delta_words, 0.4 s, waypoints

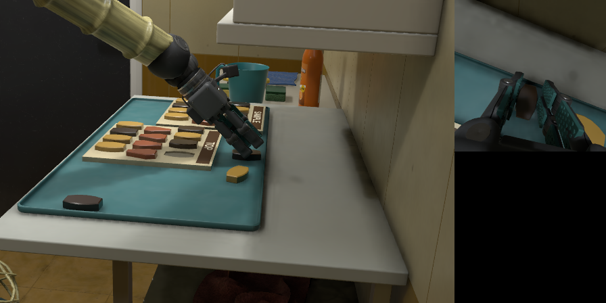R 58 349 1105, 71 71 1, 2 0 -100, 34. Camera 390, 1 32 95, 100 -5 0

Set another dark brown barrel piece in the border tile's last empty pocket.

R left 11 up 25 near 2 tipaway 0 close 10
